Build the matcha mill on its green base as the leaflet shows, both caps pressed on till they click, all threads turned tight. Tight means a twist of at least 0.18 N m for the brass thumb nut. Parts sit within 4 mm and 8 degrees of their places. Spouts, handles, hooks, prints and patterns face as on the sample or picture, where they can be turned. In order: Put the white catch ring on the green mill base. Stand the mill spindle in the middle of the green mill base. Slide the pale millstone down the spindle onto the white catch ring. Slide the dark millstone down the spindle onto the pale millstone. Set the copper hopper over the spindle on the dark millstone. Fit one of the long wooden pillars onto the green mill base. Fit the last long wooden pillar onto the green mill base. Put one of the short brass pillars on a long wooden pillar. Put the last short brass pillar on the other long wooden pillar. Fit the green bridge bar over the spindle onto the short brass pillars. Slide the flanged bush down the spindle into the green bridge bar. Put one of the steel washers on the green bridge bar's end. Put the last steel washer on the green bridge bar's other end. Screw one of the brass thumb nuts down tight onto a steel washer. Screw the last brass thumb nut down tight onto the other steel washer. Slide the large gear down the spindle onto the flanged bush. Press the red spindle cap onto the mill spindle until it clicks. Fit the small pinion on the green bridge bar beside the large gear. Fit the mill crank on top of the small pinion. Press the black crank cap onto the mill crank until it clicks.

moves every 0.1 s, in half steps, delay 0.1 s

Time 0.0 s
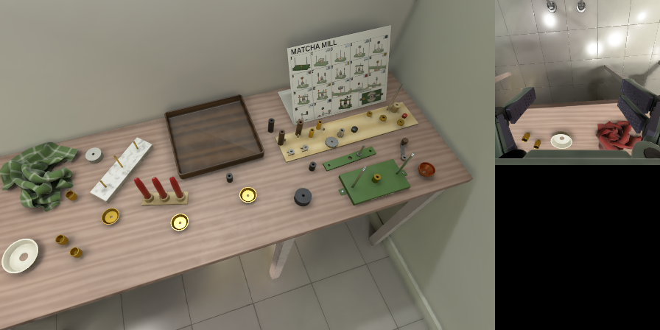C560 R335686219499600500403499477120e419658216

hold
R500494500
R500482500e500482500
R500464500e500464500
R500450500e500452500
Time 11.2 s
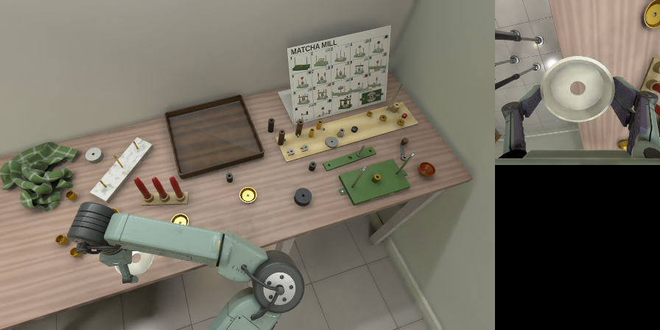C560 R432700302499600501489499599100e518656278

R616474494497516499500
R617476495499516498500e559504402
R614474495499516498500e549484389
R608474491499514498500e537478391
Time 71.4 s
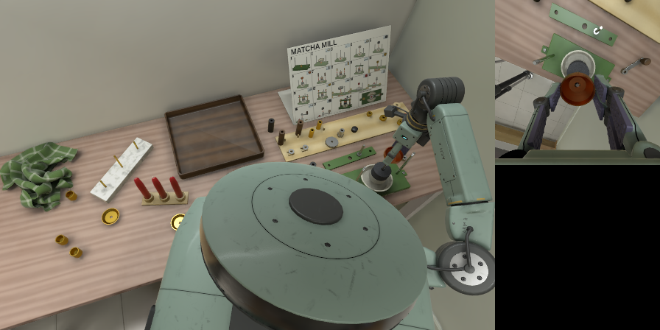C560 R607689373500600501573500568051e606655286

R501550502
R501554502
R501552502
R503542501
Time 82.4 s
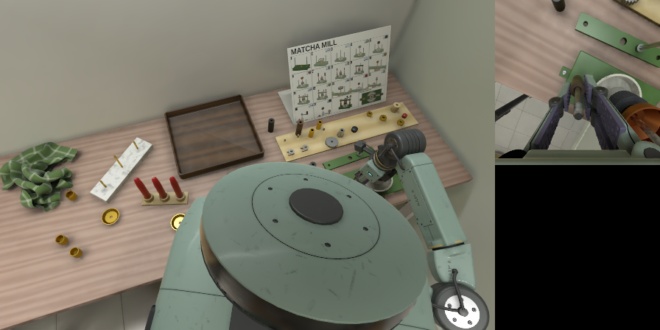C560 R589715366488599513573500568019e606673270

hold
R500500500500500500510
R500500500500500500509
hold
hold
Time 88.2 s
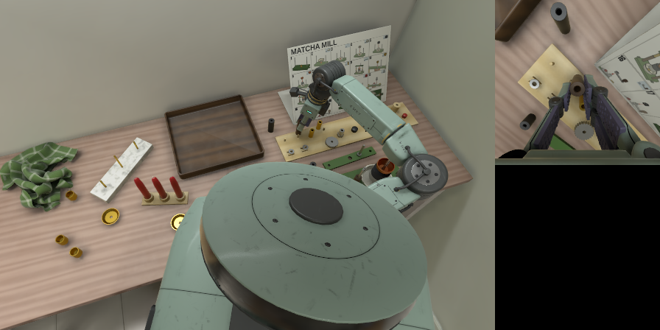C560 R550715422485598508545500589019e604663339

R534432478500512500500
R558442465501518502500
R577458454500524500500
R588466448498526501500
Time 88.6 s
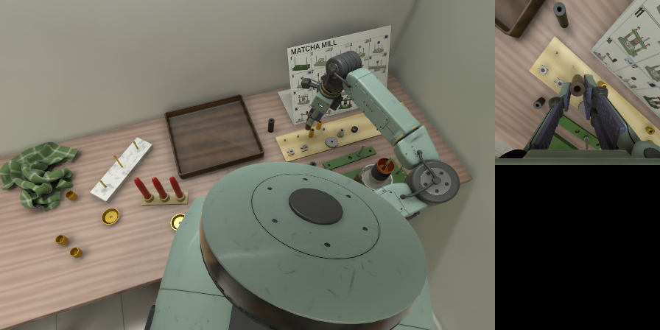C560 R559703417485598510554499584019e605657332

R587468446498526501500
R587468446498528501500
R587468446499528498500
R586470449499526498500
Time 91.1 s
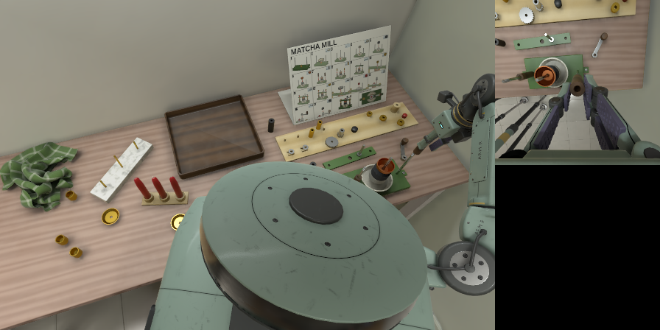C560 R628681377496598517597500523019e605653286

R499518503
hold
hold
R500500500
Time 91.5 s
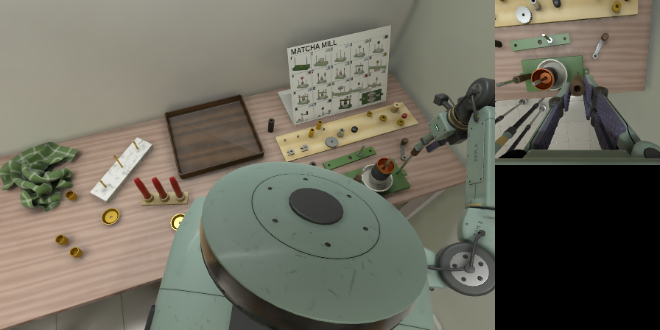C560 R628684377496598517597500523019e606654286

hold
R500504500
R500518500
R500536500
R500552500
R500562500
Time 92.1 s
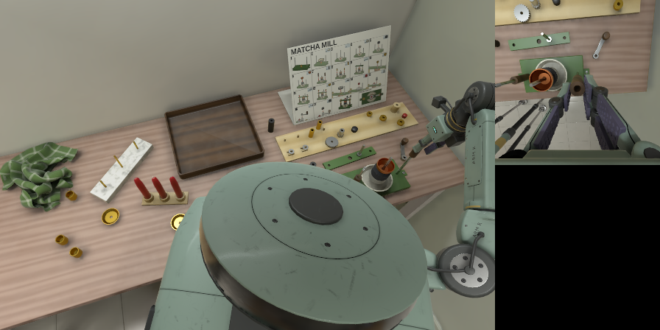C560 R628686377496598517597500523019e606656285

R500564500
R500562500
R500564500
R500564500
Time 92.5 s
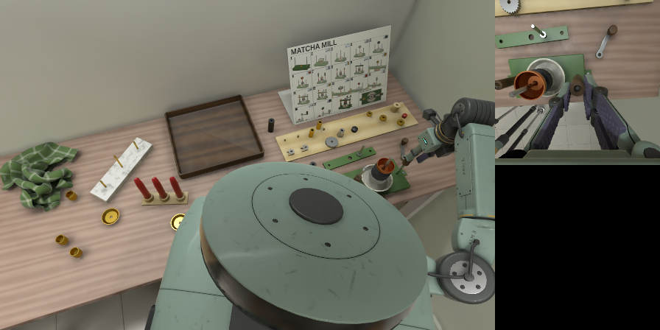C560 R628699377496598517597500523019e608662282

R500558500
R499548498
R500536500
R500522500
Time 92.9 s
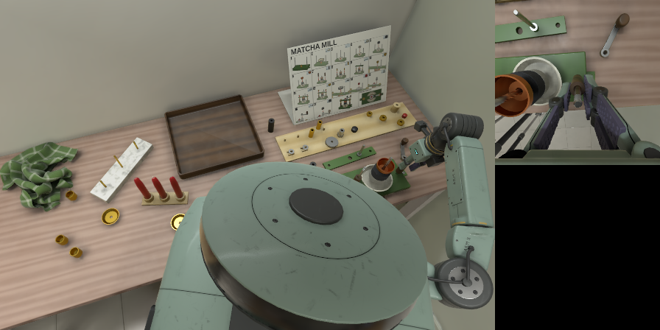C560 R628713377496598517597500523019e609668281

R500512500498500501500
hold
hold
hold
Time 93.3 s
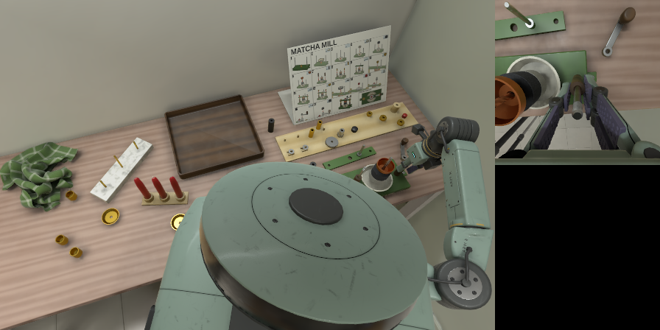C560 R628716377495598517597501523019e609670281

R500500500500500500510
R500500500500500500509
hold
hold
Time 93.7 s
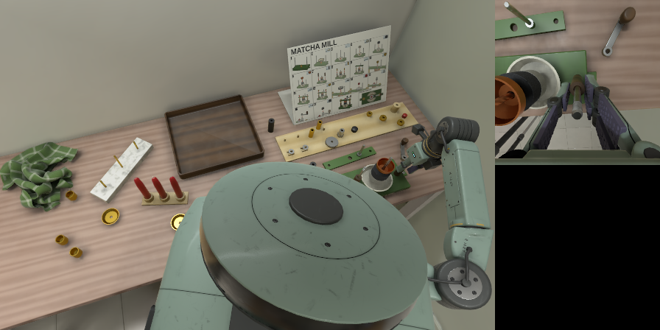C560 R628716377496598517597501523026e609670281

hold
hold
R500480500
R500454500
R500424500
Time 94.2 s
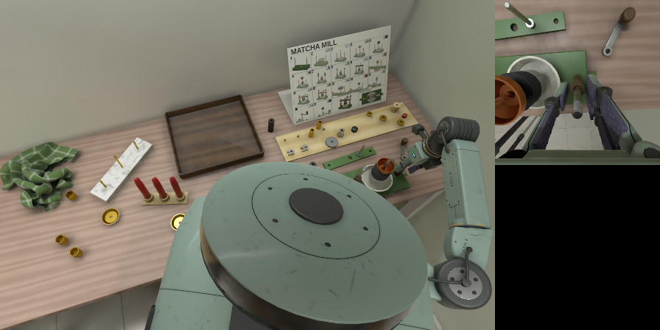C560 R628714377495598517597501523029e609669281

R500404500
R496394505500502500500
R485402511499504498508
R456442527496510498500
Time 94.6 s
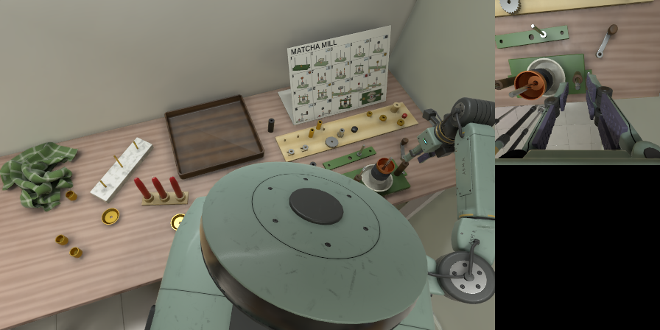C560 R628699377496598517597500523029e607660283

R425484545495516499500
R408518557493520499500
R410532556493520499500e504492551
R411538553493520499500e509508557
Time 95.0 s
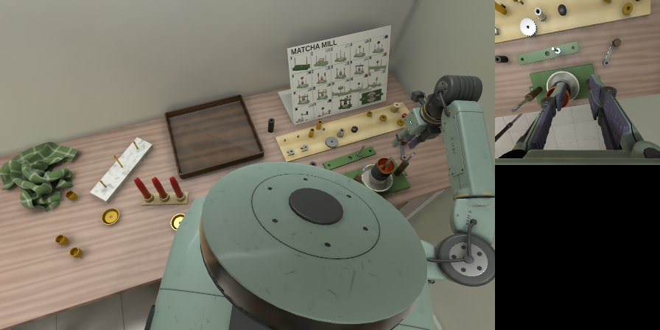C560 R615690386498599514599500513037e606653291

R411538553496518500500e507508561
R411538553496518500500e503500565
R411538553494518501500e505516578
R413538554494520501500e503518581
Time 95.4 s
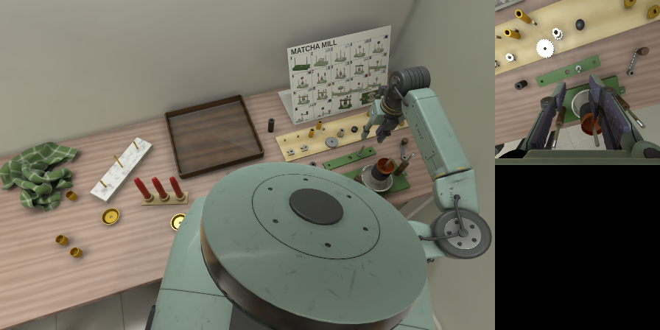C560 R597698397500600509600500499037e607653303

R412540555494520501500e494508582
R411538553496518500500e485496582
R411538553496518500500
R413538554496520500500
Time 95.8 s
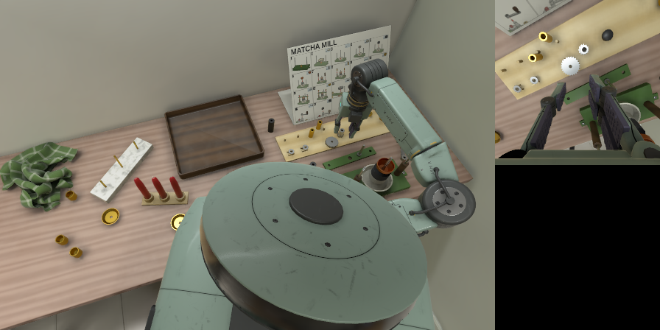C560 R579706408501600504599500485037e607655321

R419534551496518500500e481528587
R432528539497514502500e486538572
R455520526497510502500
R478510515
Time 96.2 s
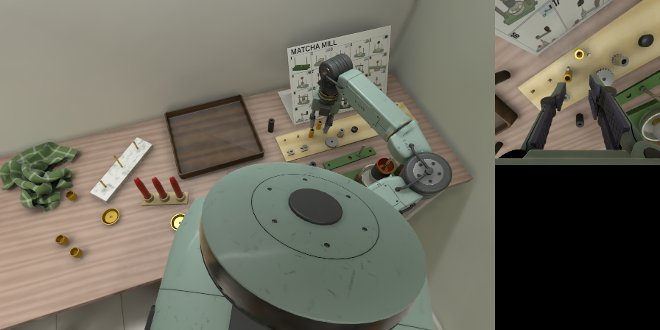C560 R562713419501600500596499473037e603658338

R491502505
R500500500
hold
hold
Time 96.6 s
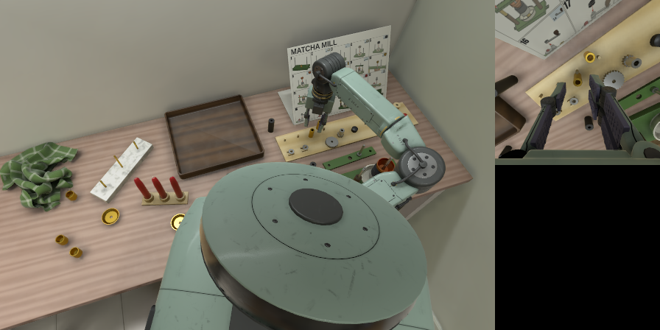C560 R559714421500600499596499471037e601659342

hold
R500514500
R500530500
R500538500501500502500
R500534500
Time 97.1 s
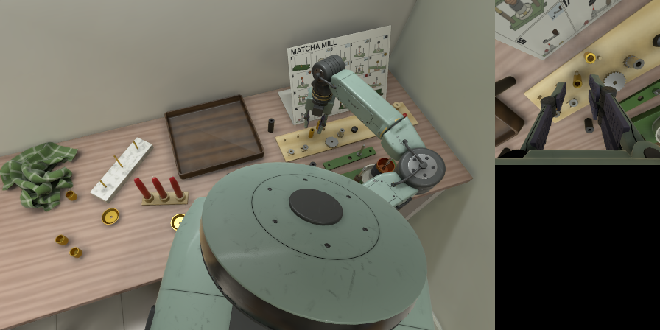C560 R559717421500600500596500471037e602660341

R500526500
R500520500
R499512498
hold
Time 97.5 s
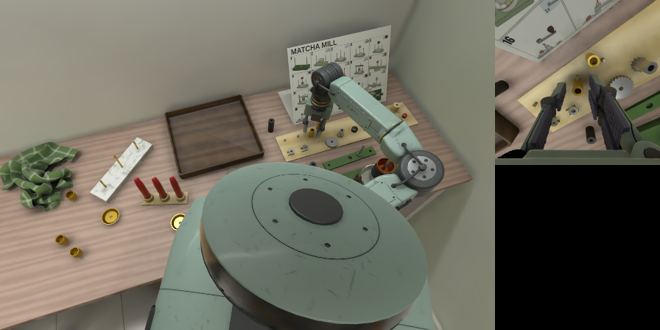C560 R559723421500600500596500471037e603663341

hold
R500500500500500500474
hold
hold
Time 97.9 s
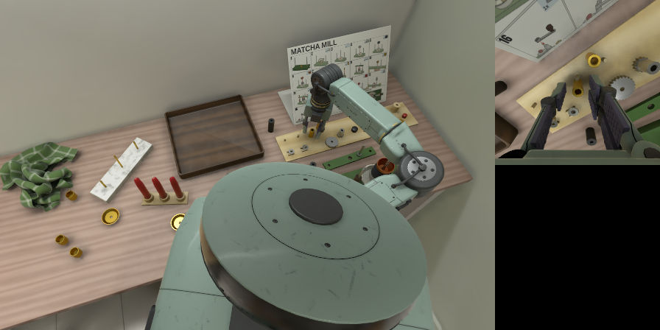C560 R559724421500600500596500471034e603663341

hold
hold
hold
hold
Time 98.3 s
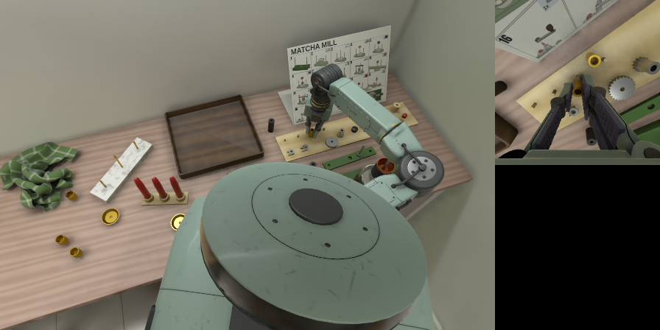C560 R559724421500600500596501471015e603663341

R500500500500500500495
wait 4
R500478500
R502454496
R511432480
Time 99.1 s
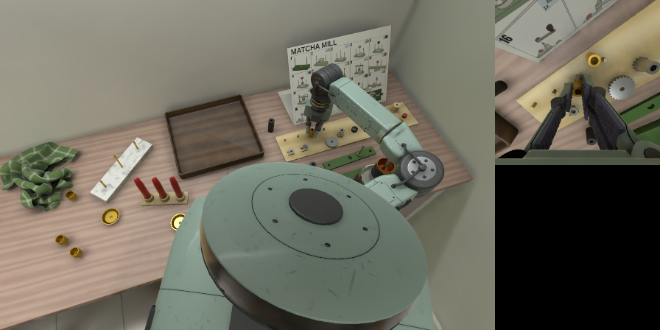C560 R559722421499600500596501471015e603663341

R521424460
R532430436
R540442417
R545450410
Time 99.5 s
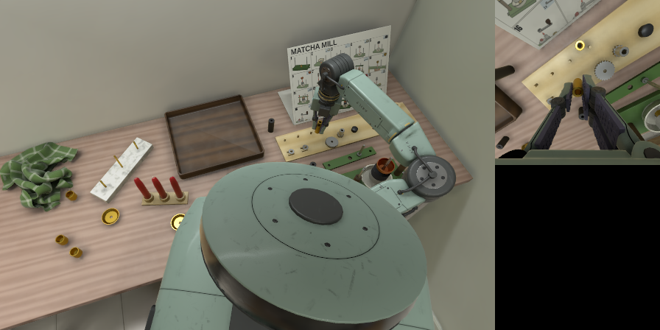C560 R563708413500600501596500471015e604656332

R546452407
R544452408
R546452407
R548450406e504502406
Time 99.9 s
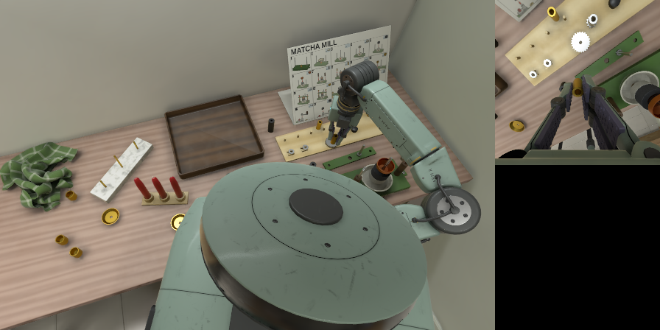C560 R572698394500600501596501471015e607653312

R547450409e500504410
R545452410497500499500e495506415
R544456412e489504416
R536468429e482492428
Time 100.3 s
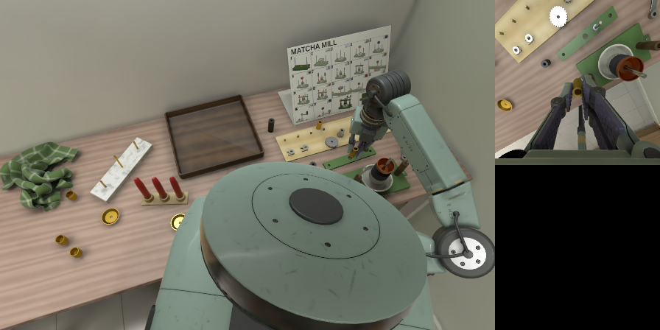C560 R581687375500600501596500471015e607654292

R526478448e477478439
R513490474e483480466
hold
hold
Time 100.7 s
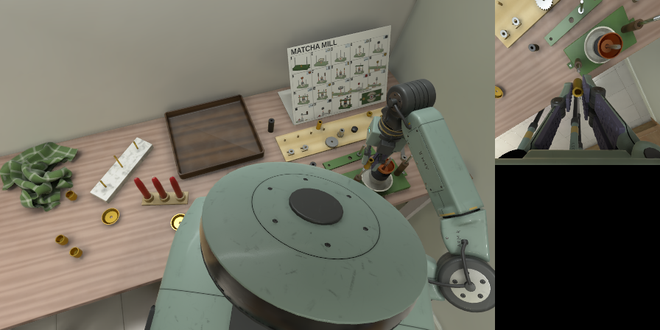C560 R586682363500600500596500471015e603651280

hold
R504510511
R507522521
R506528519
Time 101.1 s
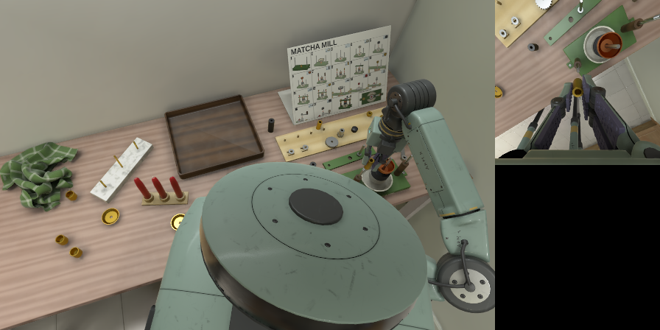C560 R587683364500600500596500471015e603651280

R504526511
R500520504
R498516501
R500510500
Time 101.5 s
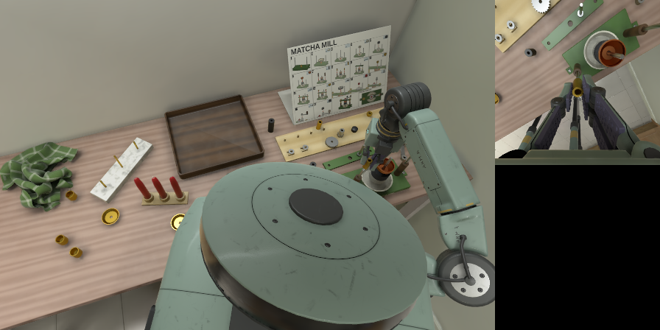C560 R588688367500600500596500471015e604653282

hold
hold
hold
R500514500
R500530500
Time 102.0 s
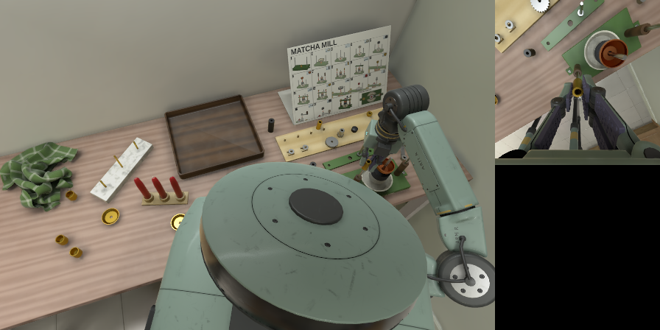C560 R588690367500600500596500471015e605654282

R500544500
R500546500
R500544500
R500534500
